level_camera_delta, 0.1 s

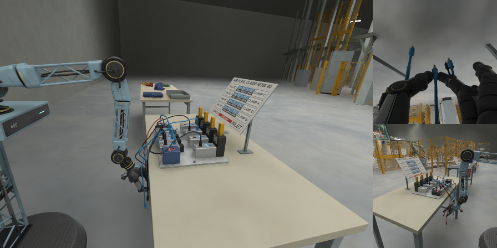R -195 728 875, 56 82 5, 10 -13 99, 6, tips 0 -15 175, 30 95 177, 0 14 178, -30 102 174. Base. Camera 1309, 2 32 95, 100 -5 0

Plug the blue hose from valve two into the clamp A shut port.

R460489491500500500494t500531483i500500500m500454469r500507495 B500500500
